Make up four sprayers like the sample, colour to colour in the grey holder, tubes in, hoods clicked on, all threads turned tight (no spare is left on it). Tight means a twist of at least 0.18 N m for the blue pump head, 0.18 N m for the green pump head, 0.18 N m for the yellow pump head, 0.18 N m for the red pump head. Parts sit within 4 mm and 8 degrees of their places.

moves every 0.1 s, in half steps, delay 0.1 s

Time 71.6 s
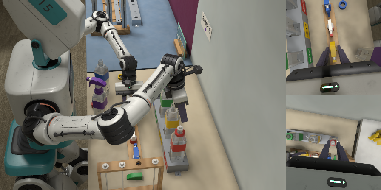C544 R546736472524597503513500401028e488677407 L494796526505593463401500487036e454720615

R493488500498500518500 L501420503502498501500
L500396500504500500500
Re502500501 L498386499508500503500e513440491
R501500498500500500500 L499384502511500502500e517434485
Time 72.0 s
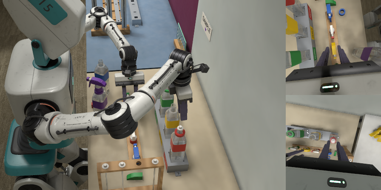C544 R545733472513599502513500401028e490677412 L495779526506593464401501487036e454713615

L500384504512500503500e518434478
R500500500 L498384503514500504500e520434472
L499388502514500504500e519436470
L501396503512502503500e516440467
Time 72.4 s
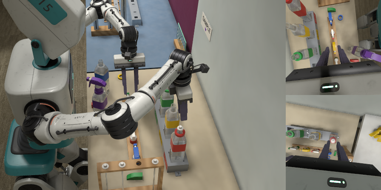C544 R545734472512599502513500401028e490677412 L494753527504596473401500486036e458698611

L501416503511502502500
L499442502507500500500
L500470500504500500500
hold
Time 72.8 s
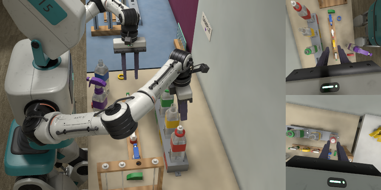C544 R545733472512599502513500401028e490677412 L494734527503598481401500487036e460687605

hold
hold
L500500500
R500492500e500488500 L500492500e499490502
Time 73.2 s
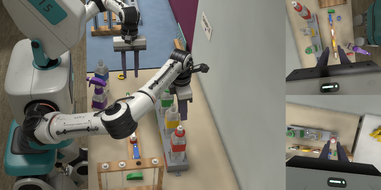C544 R545733472513599502513500401028e490677412 L494733527502598481401500487036e460687605

R500476500e500472500 L500476500e499474502
R500460500e499460502 L500460500e499462502
R500454500e499458502 L500454500e500458500
R500454500e499458502 L500454500e500458500
